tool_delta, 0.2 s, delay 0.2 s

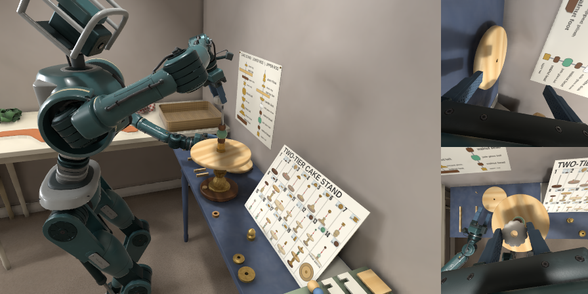R 9 306 1011, 35 91 23, 53 1 -85, 43. L 8 634 1228, 98 19 3, 19 -98 2, 110. Base. Camera 735, 2 45 89, 100 -4 0

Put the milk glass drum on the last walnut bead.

R506501524500501500487 L500500500
